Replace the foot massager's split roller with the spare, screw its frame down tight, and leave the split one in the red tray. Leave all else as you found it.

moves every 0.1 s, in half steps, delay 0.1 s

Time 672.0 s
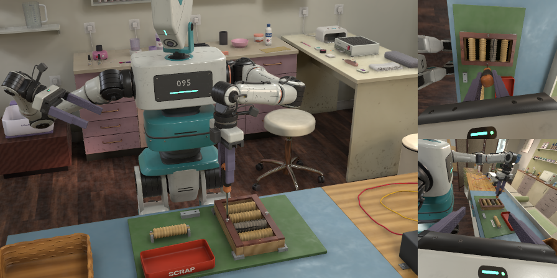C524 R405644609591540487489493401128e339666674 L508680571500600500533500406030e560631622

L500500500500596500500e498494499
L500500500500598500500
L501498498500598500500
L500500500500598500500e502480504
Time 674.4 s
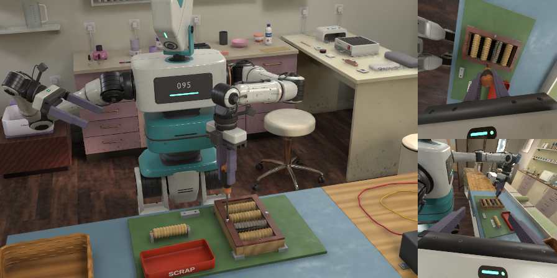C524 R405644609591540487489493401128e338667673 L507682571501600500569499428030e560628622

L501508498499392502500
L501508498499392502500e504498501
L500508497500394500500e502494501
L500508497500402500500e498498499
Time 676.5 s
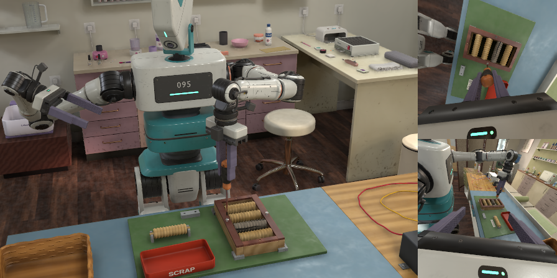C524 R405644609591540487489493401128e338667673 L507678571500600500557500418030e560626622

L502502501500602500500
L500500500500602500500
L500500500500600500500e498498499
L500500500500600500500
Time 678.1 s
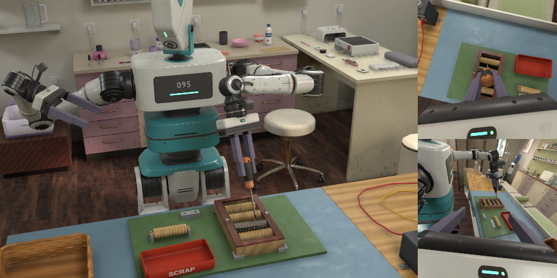C524 R405644609591540487489493401128e338667673 L525679575517591461417492445030e580627635

L542522513470510484500
L542524513470508484500
L544526511472508485500
L544528511472510485500
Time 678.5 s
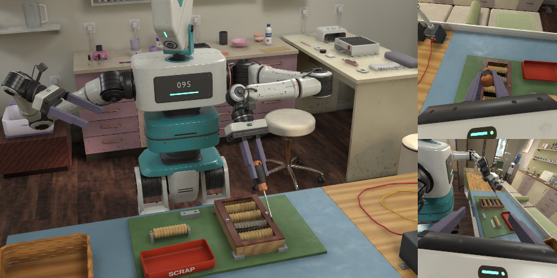C524 R405644609591540487489493401128e338667673 L534684578524576440412491453030e589632644

L542528513470510484500
L542530513470510484500
L541530512470510484500
L542530513469510485500
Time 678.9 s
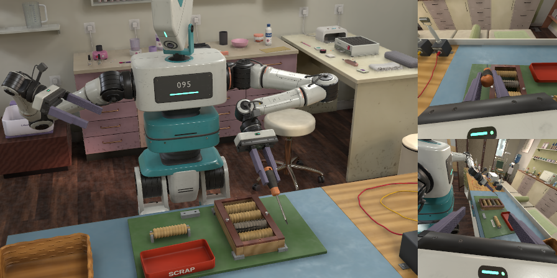C524 R405644609591540487489493401128e338667673 L544691581527558423408493462030e596640656

L542532513469510485500
L538534515470510484500e517530556
L536536515470508484500e510528541
L527540521472508488500e503534534
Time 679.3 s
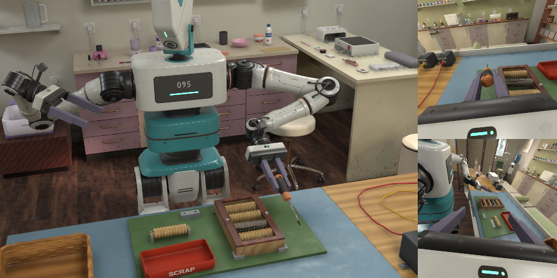C524 R405643609591540487489493401128e338667673 L553698585526535410404497471030e601648670

L518544530475506490500e498544528
L507552539479504492500e491550513
L496556544483502493500e485556504
L489554544486500495500e482560505
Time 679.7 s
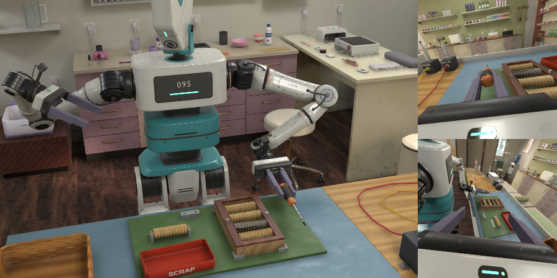C524 R405644609591540487489493401128e338666674 L557709591524516404403500476030e600657676

L490550539490500498500e480554501
L494542530491500499500
L496534519
L497524508e491520509
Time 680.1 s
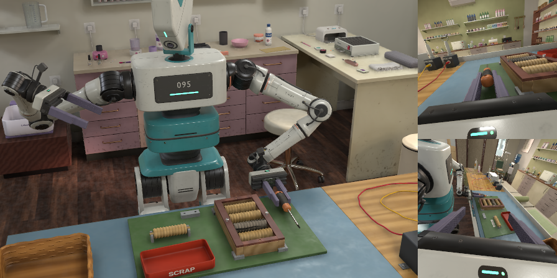C524 R405644609591540487489493401128e338667673 L555719599524507403403500476030e596669676

L499516502500500500500e495514514
L500510500
L500506500500500500523
L501504498500500500500
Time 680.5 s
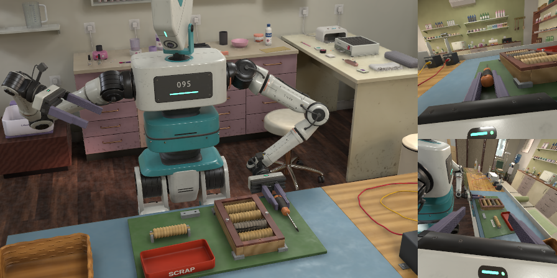C524 R405644609591540487489493401128e338666674 L555725601524506403403500476030e595672677

hold
L500500500
hold
hold
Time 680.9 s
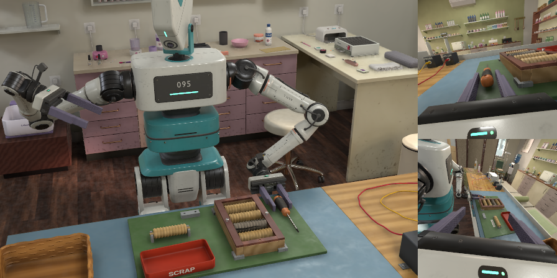C524 R405644609591540487489493401128e338666674 L555725601524505403403500476053e595672677

hold
hold
L500494500
L500486500
L500474500504500501500
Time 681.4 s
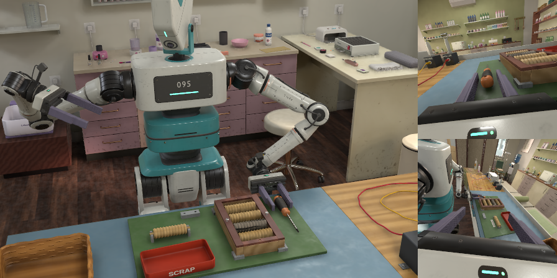C524 R405644609591540487489493401128e338666674 L555724601524506403403500476053e595672677

L498462499513500502500
L496454495521500505500
L491454489527500507517
L477464477531500507500
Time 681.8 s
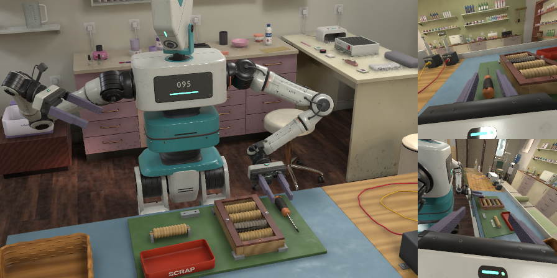C524 R405644609591540487489493401128e338666674 L554716600524518405403500476053e599665681

L463476466536500508500
L452488457536500508500
L446496452536500508500e482492418
L444500451537500509500e473484407
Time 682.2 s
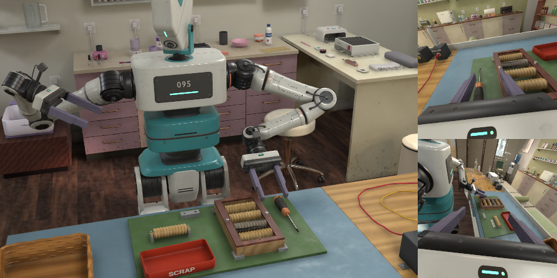C524 R405644609591540487489493401128e338666674 L546711592522544413403500476070e600659675

L444500451537500509500
L444500451537500509500
L443500452537500509500
L447498458534500507500
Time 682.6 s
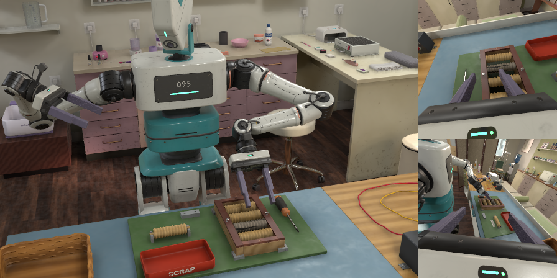C524 R405644609591540487489493401128e338666674 L533710580518568429403500476070e593655655

L455498466530500506500
L469500478521500505500
L482500487512500504500
L492500494
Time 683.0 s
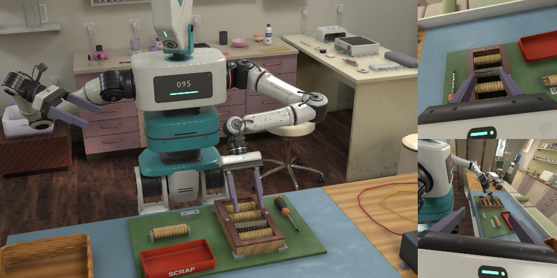C524 R405644609591540487489493401128e338666674 L524710573515581443403501476070e584652641

L497500498502500501500
L500500500
hold
hold
L500504500
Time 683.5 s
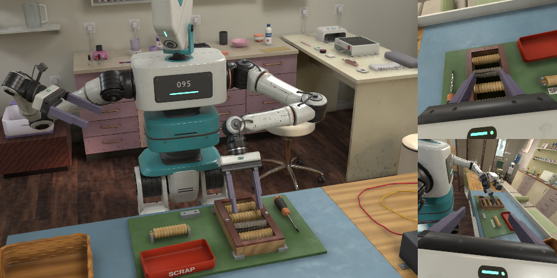C524 R405644609591540487489493401128e338666674 L524709573514582445403500476070e583651640

L500508500
L502516501
L502522501
L502524501
